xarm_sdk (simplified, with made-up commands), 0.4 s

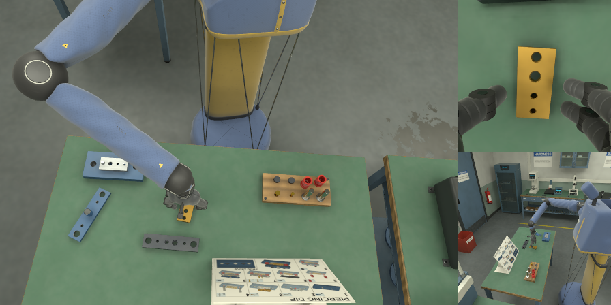R 674 -342 56, -1 0 -100, -33 -94 0, 66, tips 0 -45 177, 15 43 178, -15 44 178. Base. Camera 1015 -320 1323, -39 13 -91, 15 99 7
arm.set_servo_cartesian([673.6, -342.2, 56.1, 180.0, 0.3, -19.3])
arm.set_gripper_position(370)
arm.move_thumb(0.0, -45.3, 176.8)
arm.move_index(15.2, 43.3, 177.8)
arm.move_middle(-15.2, 43.6, 178.4)
base.move(0.0, 0.0, 0.0)

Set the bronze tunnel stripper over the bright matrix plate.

arm.set_servo_cartesian([675.1, -341.8, 23.5, 180.0, 0.3, -19.3])
arm.set_gripper_position(368)
arm.move_thumb(0.0, -45.2, 176.9)
arm.move_index(15.2, 43.8, 177.8)
arm.move_middle(-15.2, 43.5, 178.5)
base.move(0.0, -0.1, 0.0)
